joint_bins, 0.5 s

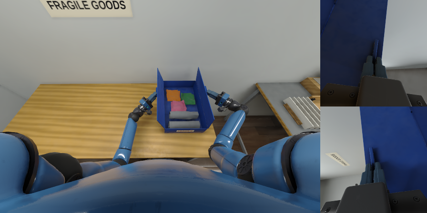R joints 39 15 85 83 -85 5, 587 -347 238, 71 70 -10, 0 -14 -99, 8. L joints -6 -1 88 115 -41 -7, 585 32 221, 71 -67 24, 0 34 94, 8. Torso joints 718. Base. Head 0 58. Camera 100 -1 830, 53 0 -85, 0 -100 0

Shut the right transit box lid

104 112 178 69 136 124 14 128 128 128 128 128 128 13 128 128 128 128 128 128
